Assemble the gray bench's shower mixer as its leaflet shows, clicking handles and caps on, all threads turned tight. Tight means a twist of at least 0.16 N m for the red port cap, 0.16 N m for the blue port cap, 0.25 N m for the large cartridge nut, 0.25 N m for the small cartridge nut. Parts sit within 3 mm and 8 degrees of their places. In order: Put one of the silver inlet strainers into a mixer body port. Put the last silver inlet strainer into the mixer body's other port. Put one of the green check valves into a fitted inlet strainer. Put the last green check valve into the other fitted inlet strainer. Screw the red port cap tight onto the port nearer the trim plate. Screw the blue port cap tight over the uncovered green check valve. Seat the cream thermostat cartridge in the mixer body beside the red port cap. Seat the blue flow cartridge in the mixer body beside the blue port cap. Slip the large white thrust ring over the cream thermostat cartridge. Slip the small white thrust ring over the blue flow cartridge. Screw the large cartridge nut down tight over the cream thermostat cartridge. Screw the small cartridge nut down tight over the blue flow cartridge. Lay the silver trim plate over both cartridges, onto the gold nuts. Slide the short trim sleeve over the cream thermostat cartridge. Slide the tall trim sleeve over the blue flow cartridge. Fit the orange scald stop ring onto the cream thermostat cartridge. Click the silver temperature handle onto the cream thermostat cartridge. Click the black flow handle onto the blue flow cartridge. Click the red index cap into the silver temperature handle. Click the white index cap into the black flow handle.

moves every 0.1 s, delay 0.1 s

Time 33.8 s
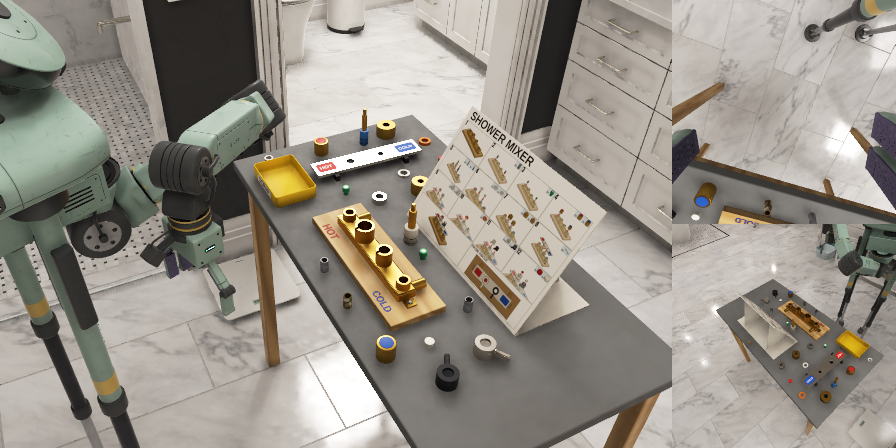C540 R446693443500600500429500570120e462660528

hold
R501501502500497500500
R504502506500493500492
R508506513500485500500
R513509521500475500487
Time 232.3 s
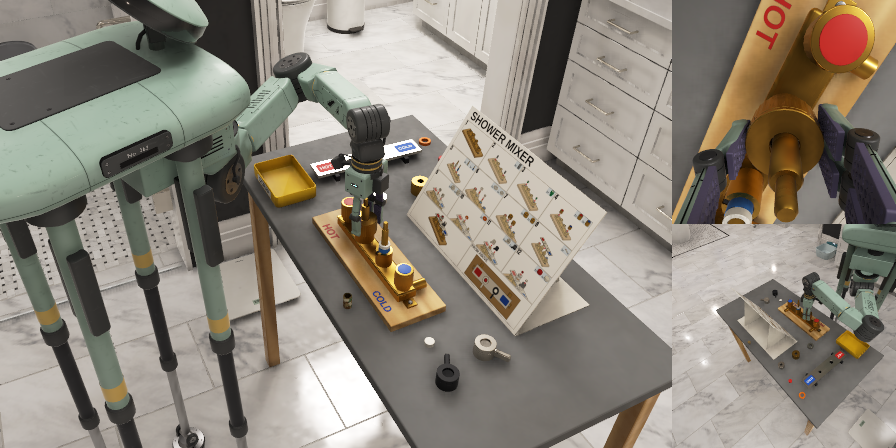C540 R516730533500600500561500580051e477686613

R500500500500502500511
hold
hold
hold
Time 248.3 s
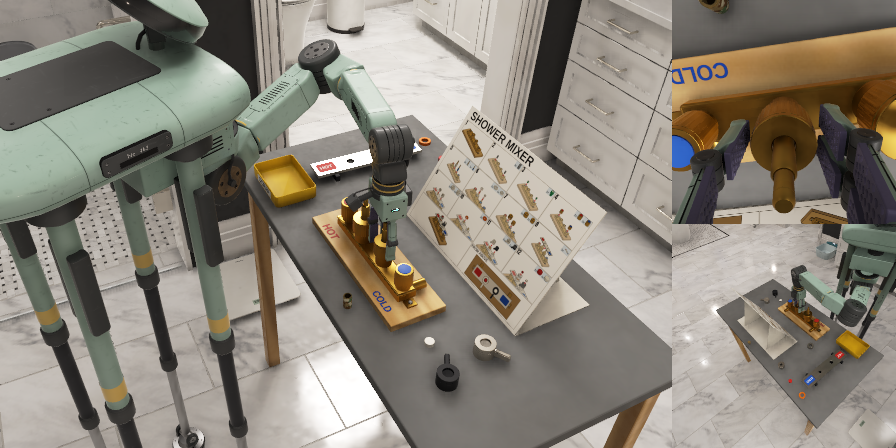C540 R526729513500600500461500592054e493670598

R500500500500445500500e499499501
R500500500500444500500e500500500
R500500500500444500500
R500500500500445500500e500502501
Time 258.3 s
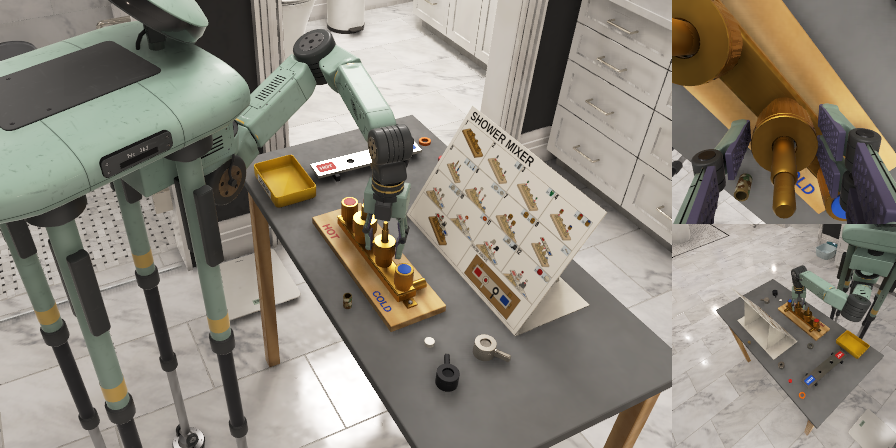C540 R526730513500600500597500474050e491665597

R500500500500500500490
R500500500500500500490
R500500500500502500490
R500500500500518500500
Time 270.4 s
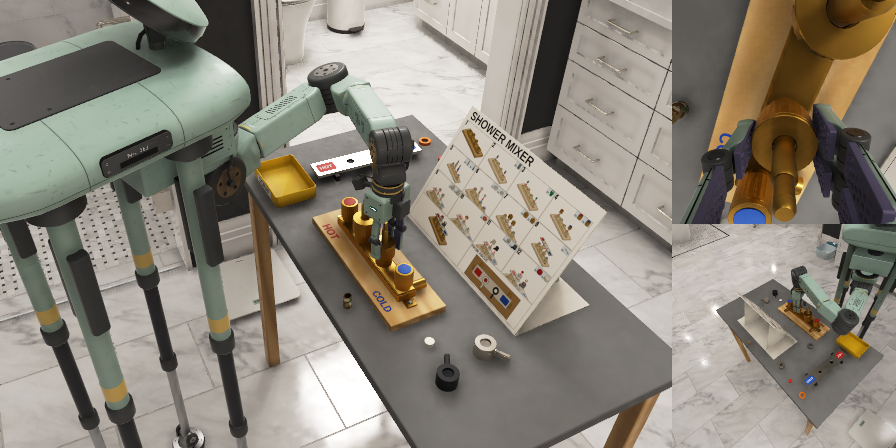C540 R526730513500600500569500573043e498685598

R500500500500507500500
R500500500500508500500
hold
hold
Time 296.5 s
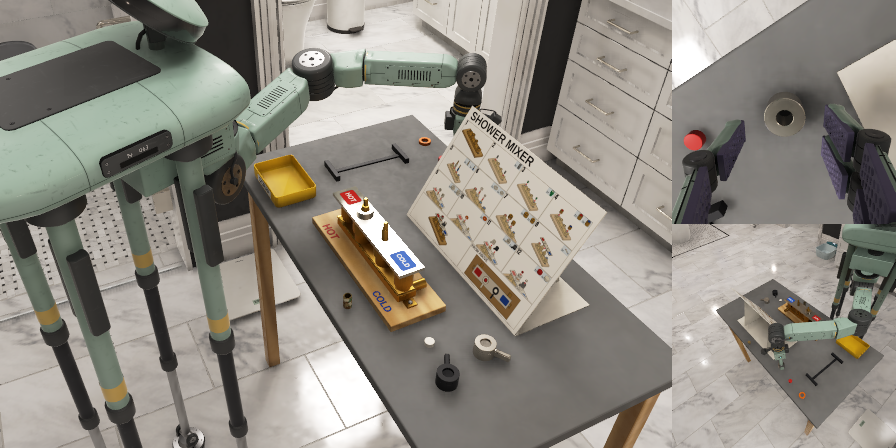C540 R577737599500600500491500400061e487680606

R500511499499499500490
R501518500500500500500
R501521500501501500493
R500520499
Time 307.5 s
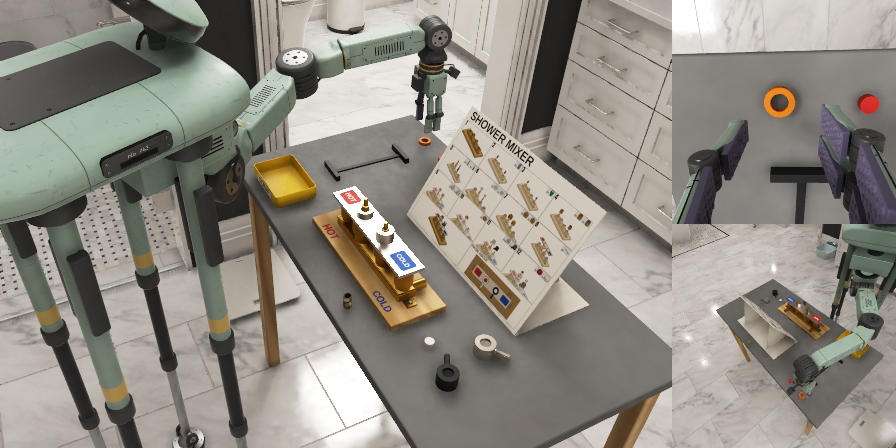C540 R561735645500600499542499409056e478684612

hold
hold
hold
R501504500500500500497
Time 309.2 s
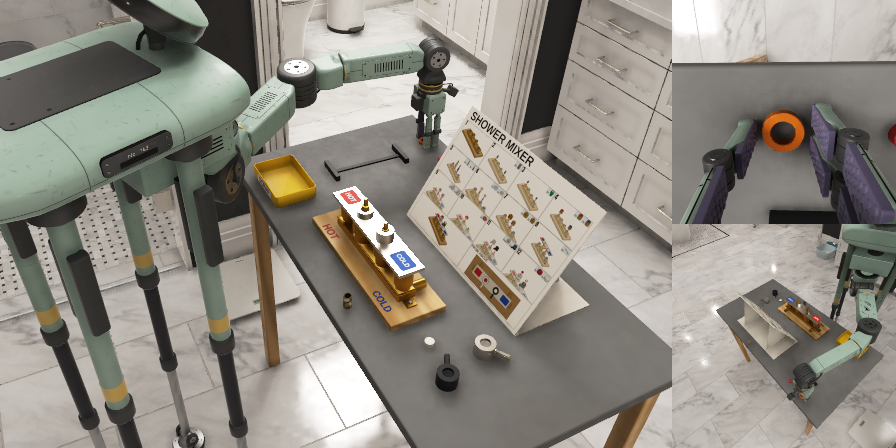C540 R562748645500600500542500409040e477690614

hold
hold
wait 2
R500492500
R499483497500501500500
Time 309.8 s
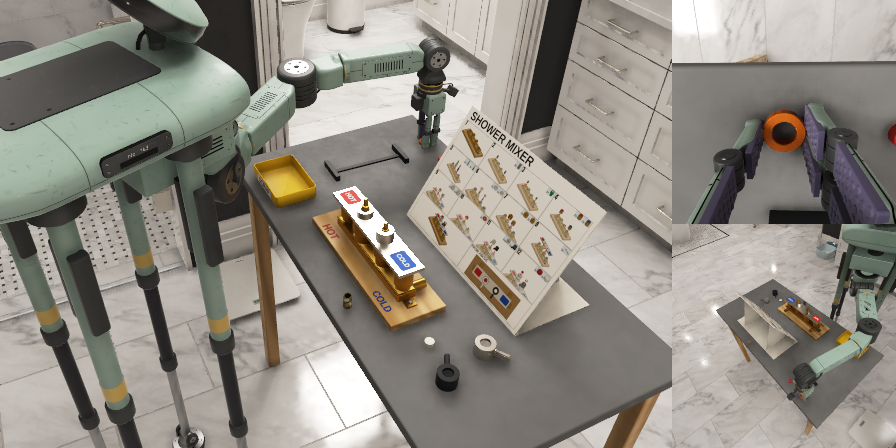C540 R562748645500600500542500409031e477690614

R495474488500504500500
R491471477500509500500
R485473463500514500500
R481477453500517500500
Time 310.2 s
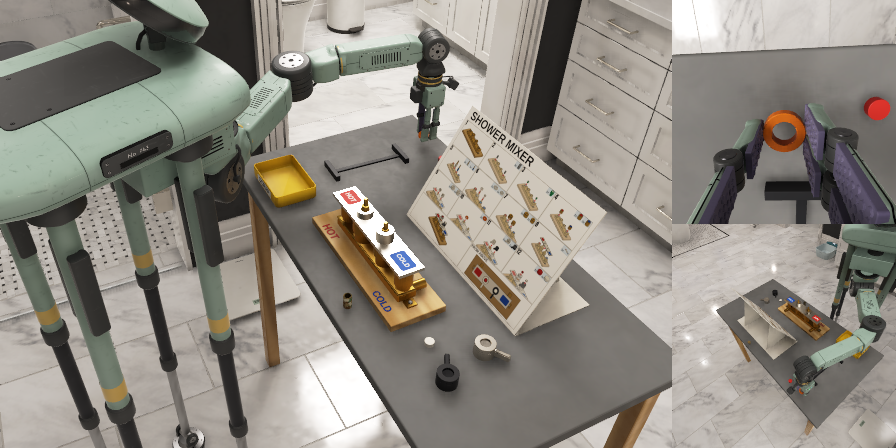C540 R559737639500600501535501406031e470683616

R478480447499519500500e472491509
R478480447499520501500e478493506
R479481447499520501500
R479480446499520501500
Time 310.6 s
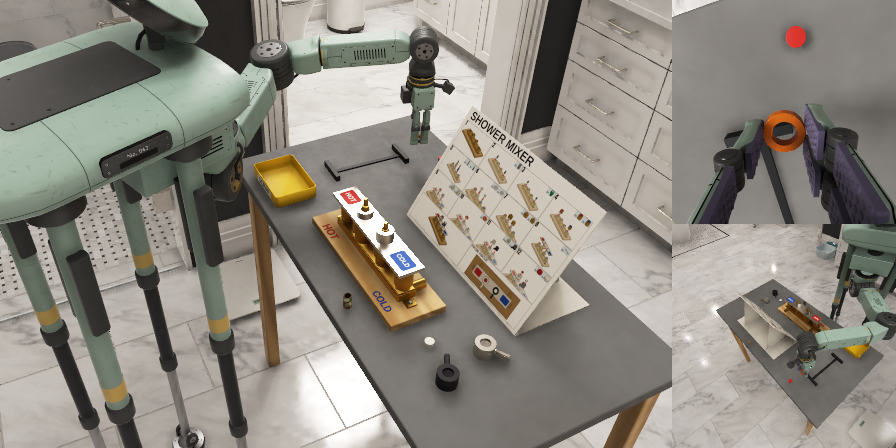C540 R551729617501600501508501400031e460679619

R478480447499520501500
R478480445499521501500
R478480446499520501500
R479480446499520501500
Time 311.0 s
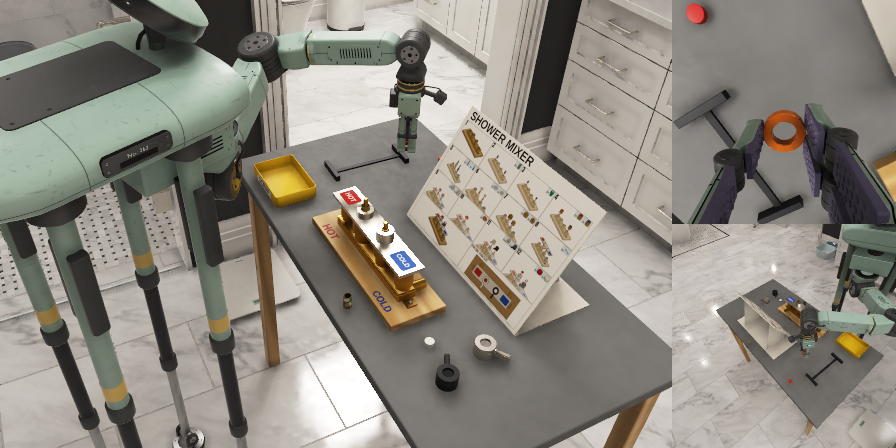C540 R542721596501600501480501402031e455675619

R479481447499520501500
R479481446499520501500
R479480446499520501500
R478479445499521501500
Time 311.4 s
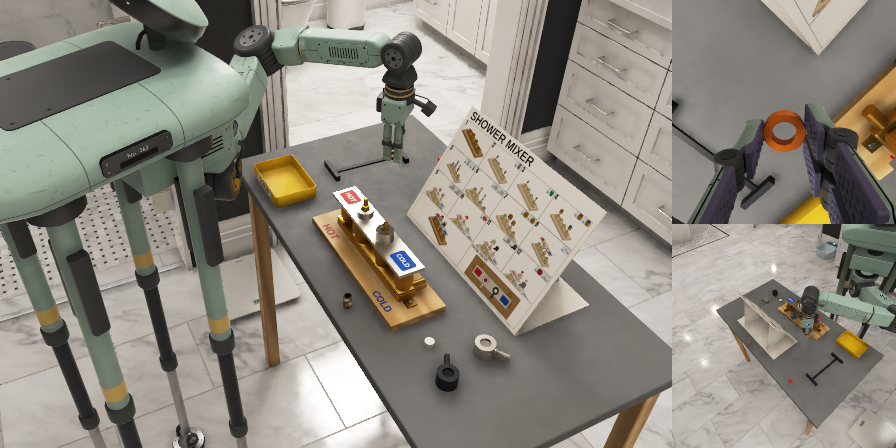C540 R534714577501600501457501410031e455671618

R478480446499520501500
R479481446499520501500
R479481445499520501500
R480483448499519501500
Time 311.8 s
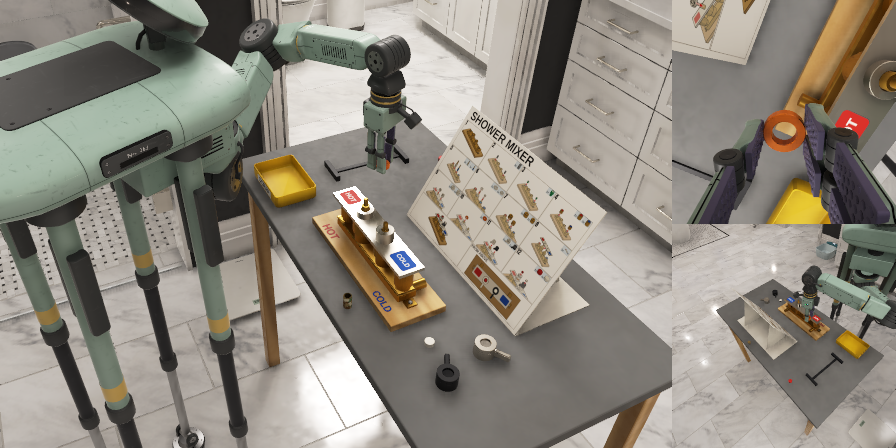C540 R524705552500600501431501428031e463665613

R482492454499517500500
R486505464499514500500e521501492
R491518477499509501500
R495525487499505501500
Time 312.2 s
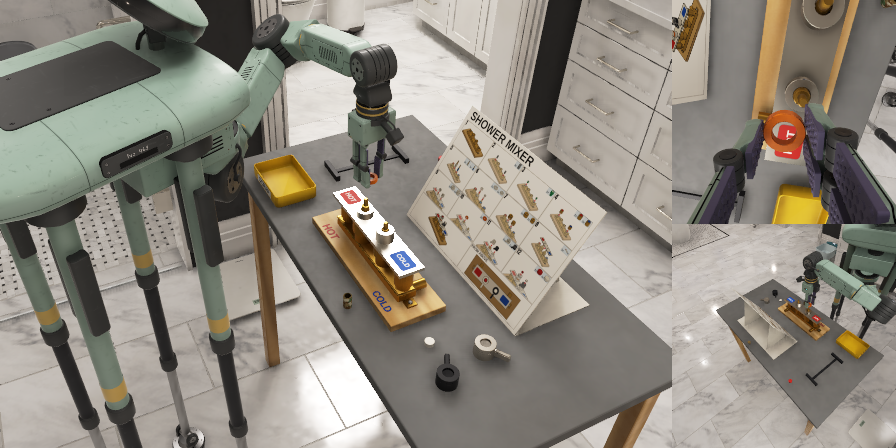C540 R517703535501600501417501444031e471664609

R498524495
R500519498
R500510500
hold
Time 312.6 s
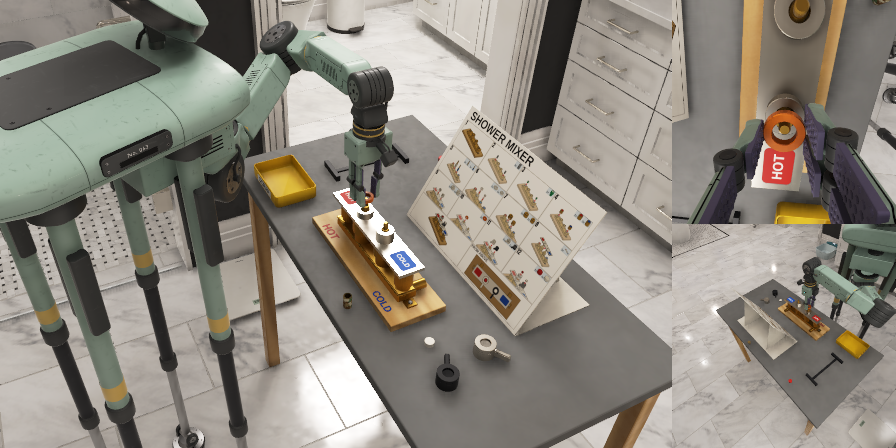C540 R516712533500600500415500447031e472667610

hold
hold
R501501500
R500503500
R500505500
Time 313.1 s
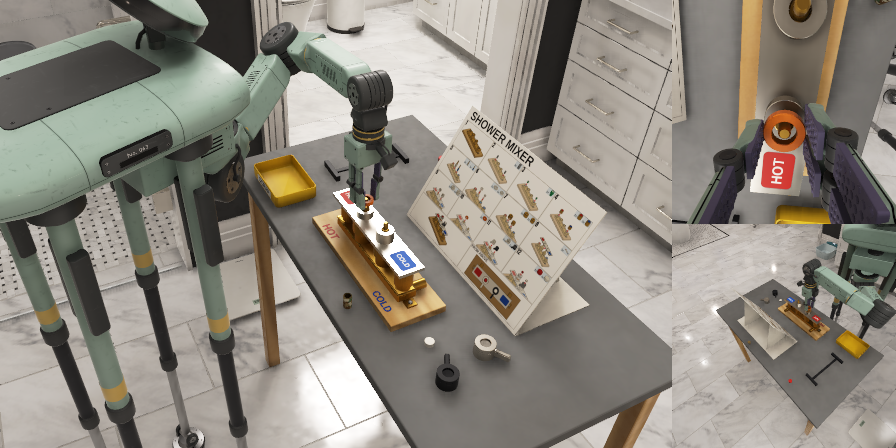C540 R516713533500600500415500447031e472667610

R499505500
R500506500
R500506500
R500506500
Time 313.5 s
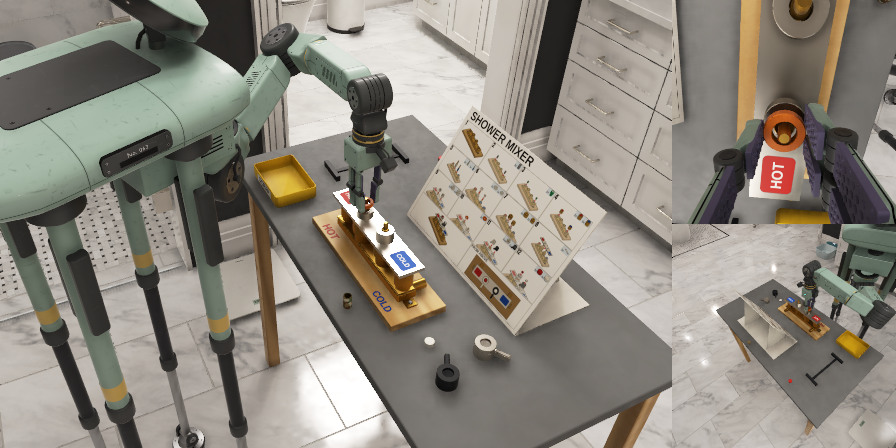C540 R516715533500600500416500446031e472668611

R500506500
R500505500
R500503500
hold
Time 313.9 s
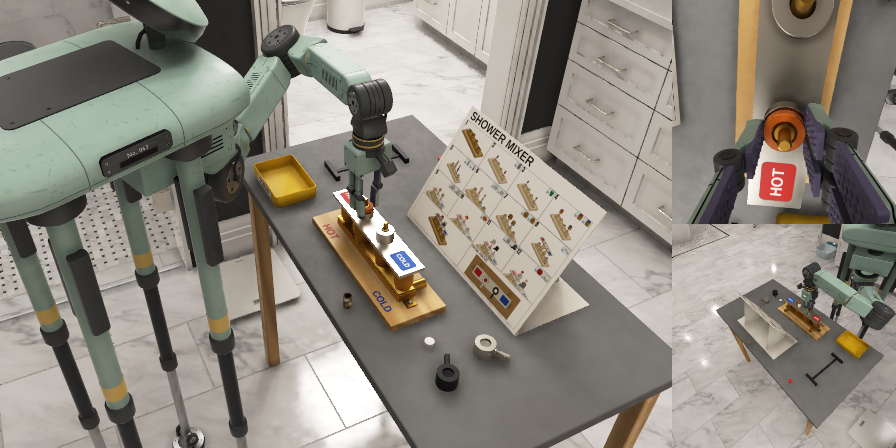C540 R516717533500600500415500447031e472669611

hold
R500501500500500500511
hold
hold
hold
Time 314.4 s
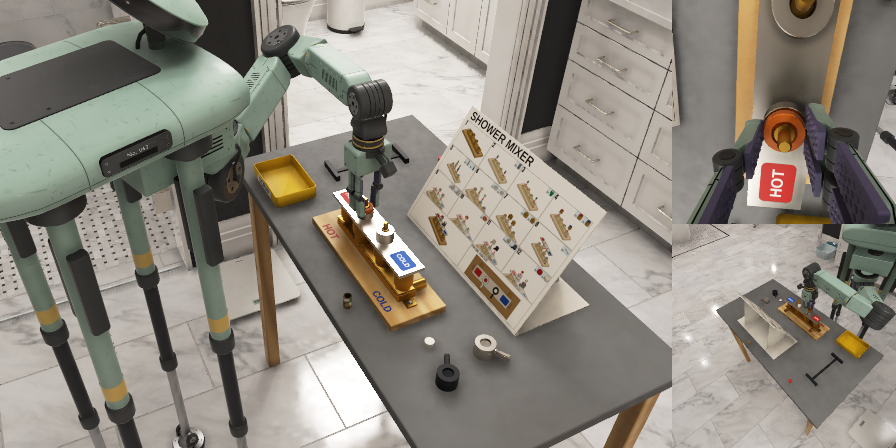C540 R516718533500600500415500447038e472669611

hold
hold
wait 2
R500493500
R500484500
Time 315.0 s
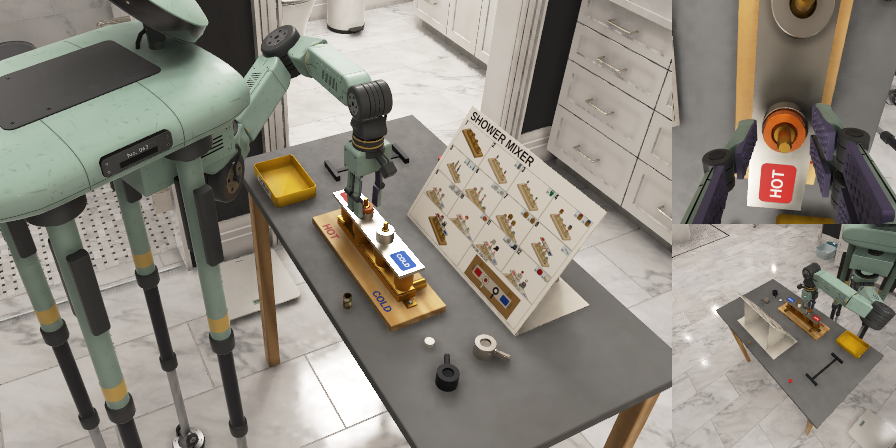C540 R516717533500600500415500447042e472669611

R500471500
R500464500
R500469500
R500479500
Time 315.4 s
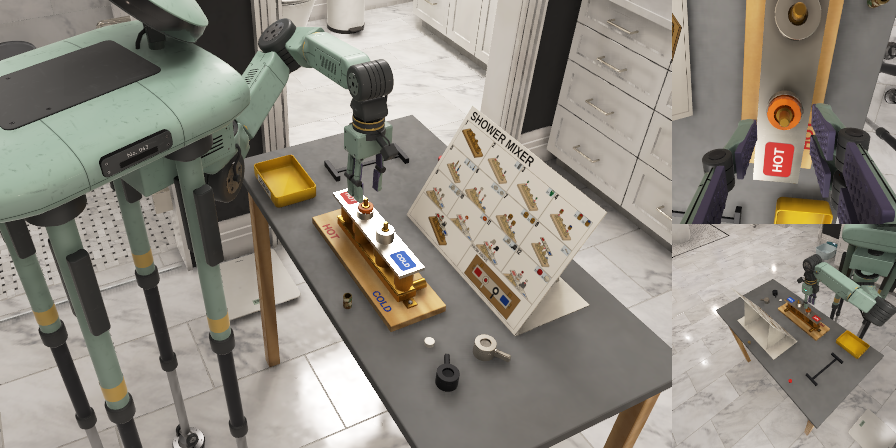C540 R516704533500600500416500447042e471663609

R500489500
R500496500
hold
hold
B497499500
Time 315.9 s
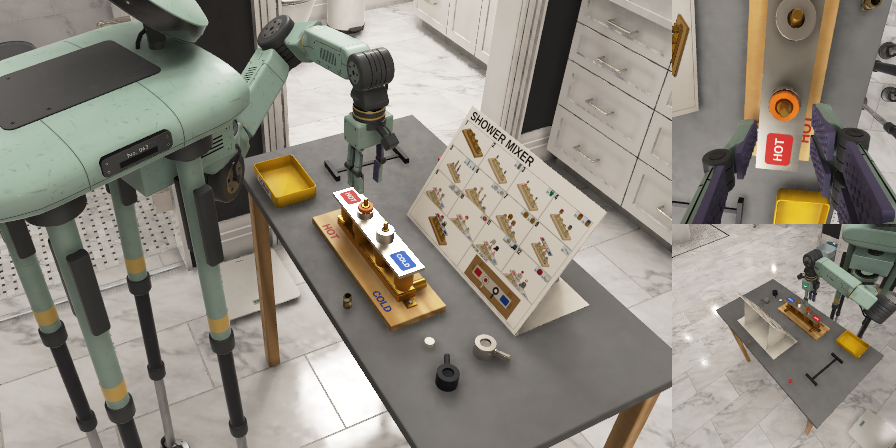C540 R516701533500600500415500447042e471662609

B487498500
B472496500
B457494500
B446491500
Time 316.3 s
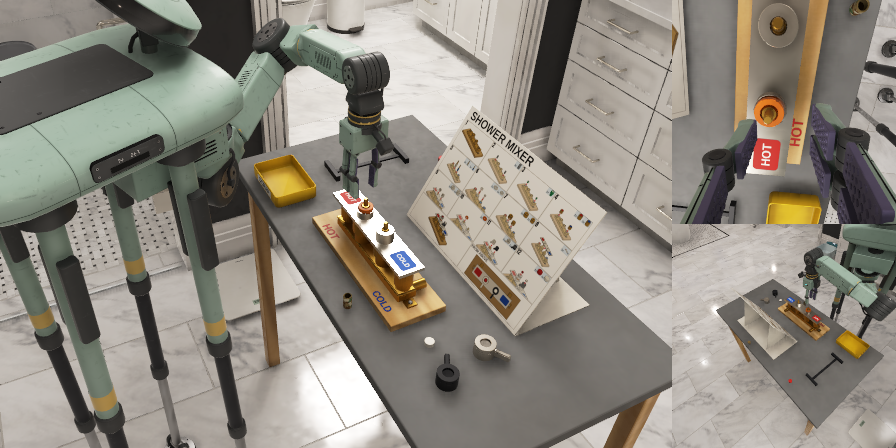C540 R511702526500600500415500447042e465662601

B440490500
B437490500
B438490500
B444491500
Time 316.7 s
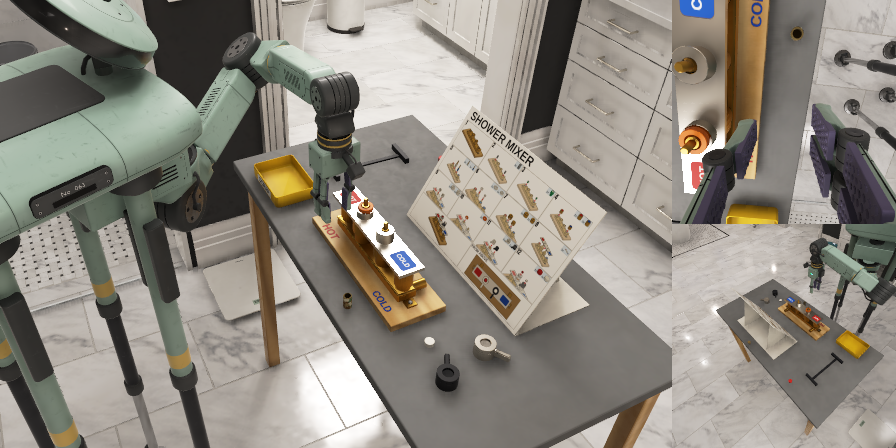C540 R495701504500600500415500447042e451662580

B453493500
B466495500
B481497500
hold
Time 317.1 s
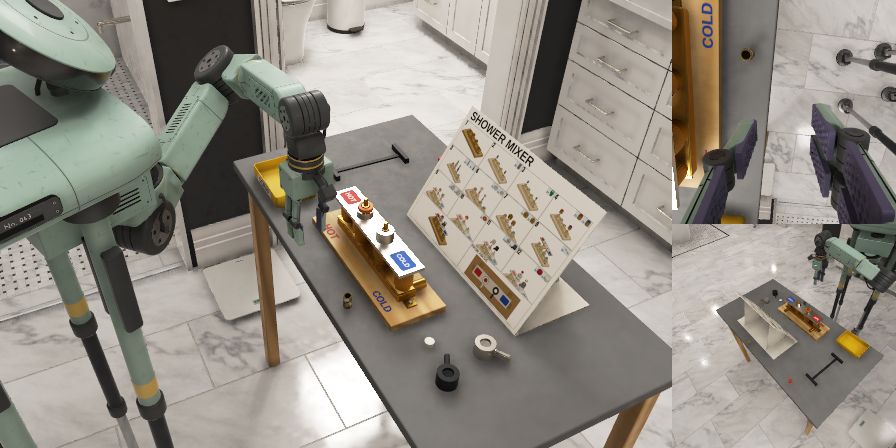C540 R487701492500600500415500447042e442662569

hold
hold
hold
hold
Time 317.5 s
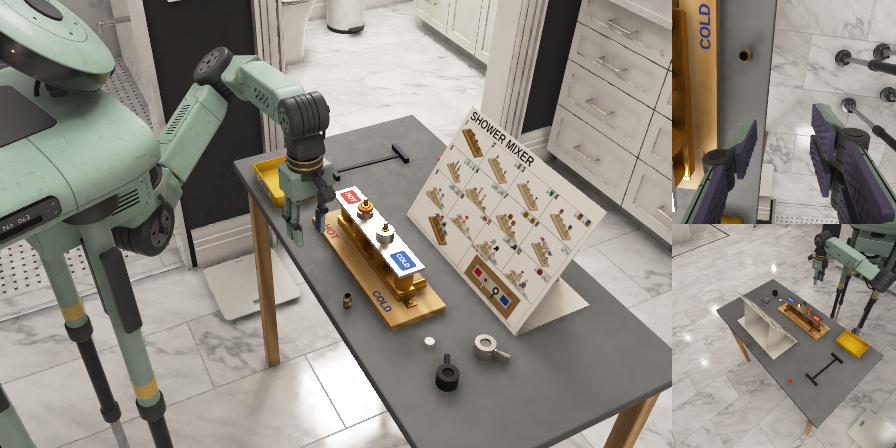C540 R487701492500600500415500447042e442662568

hold
hold
R501491499
R504484498500499500503
R515486495500498500500
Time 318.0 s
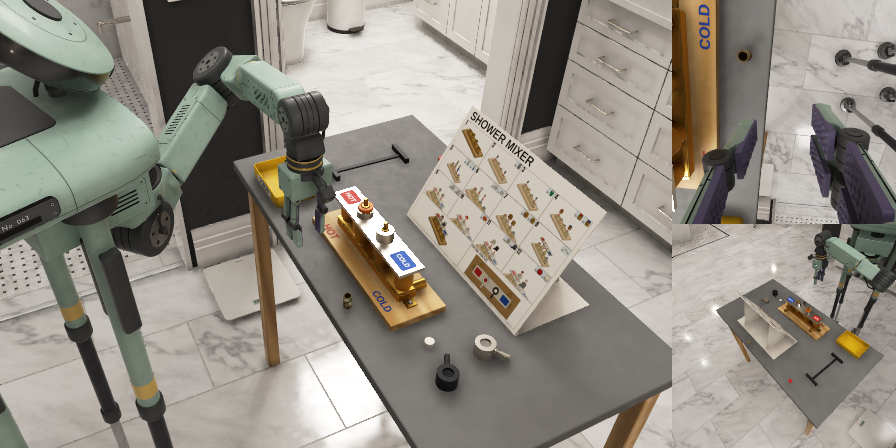C540 R487699492500600500416500446042e442660567

R527496490500496500504
R540509485500493500500
R549518481500492500503
R555523479500491499500
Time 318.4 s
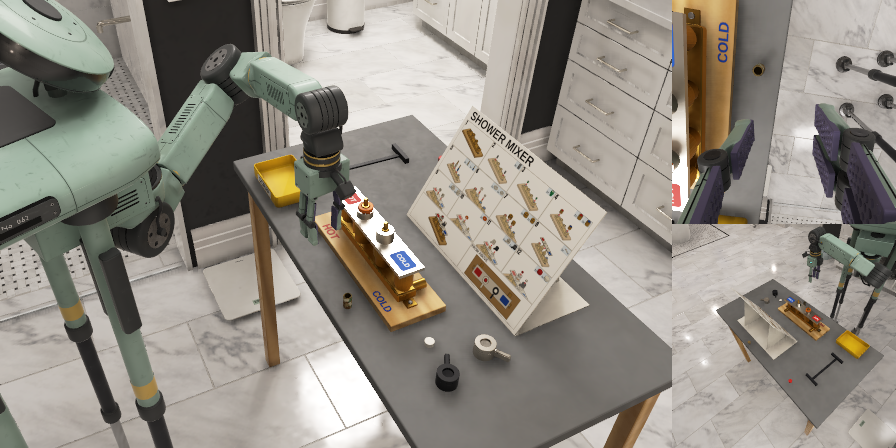C540 R499699488499600500420499441048e452658559

R557525478500491499503
R557525479500491499500
R557525479500491499503
R557525479500490498500
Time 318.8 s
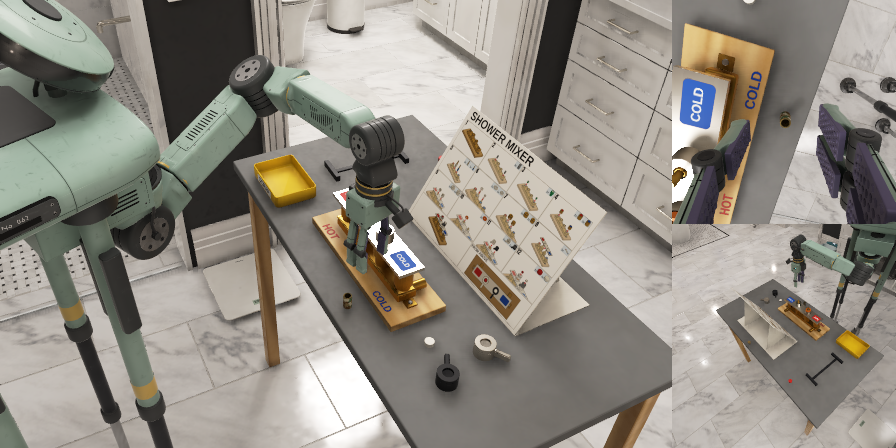C540 R522709479498600500428499431054e468661546

R556525479500490498503
R556525479500491499500
R557526478500491499503
R557526478500491498500
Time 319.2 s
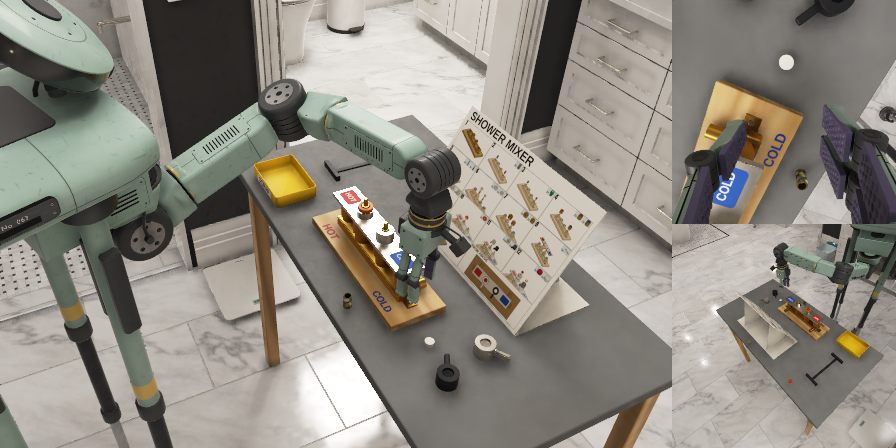C540 R542717472498600500436499423059e479665535

R556525479500491498503
R552525481500492498500
R544526483500493498500
R529525489500495498500
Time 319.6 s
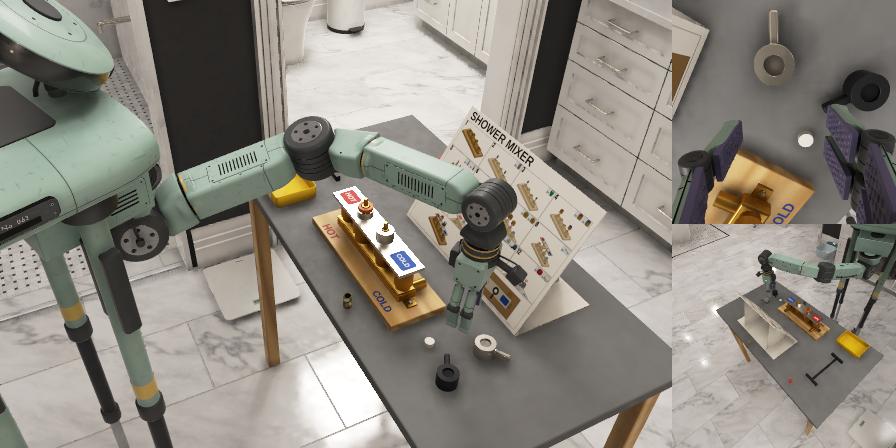C540 R566729462499600500447499415065e492676509

R514522495
R504513499
R501505500
hold
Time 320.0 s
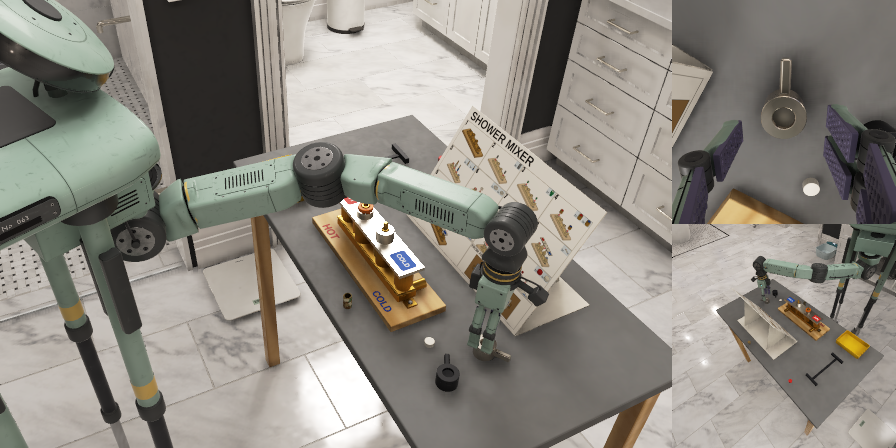C540 R571736460500600500450500414065e494680505

hold
hold
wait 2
R500501501
hold
